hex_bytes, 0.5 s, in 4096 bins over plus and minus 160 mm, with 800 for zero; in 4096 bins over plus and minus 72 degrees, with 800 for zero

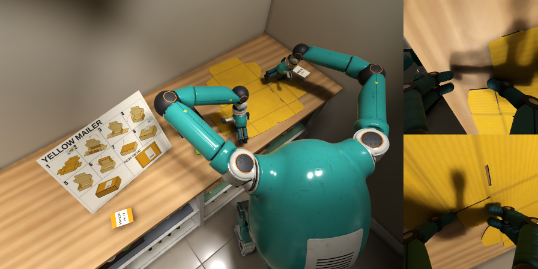R 387 961 951, -26 95 20, -95 -21 -23, 56, tips 0 -37 136, 12 36 137, -12 36 136. L 172 962 592, 10 97 -22, -16 24 96, 56, tips 0 37 135, 12 -36 136, -12 -36 136. Base. Camera 976, 0 85 53, 100 0 0

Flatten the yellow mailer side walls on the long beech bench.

A0B69072A8008008007EC8007F180380080080080080080095CA7A74B800800800821800800800800800800800800800800800800
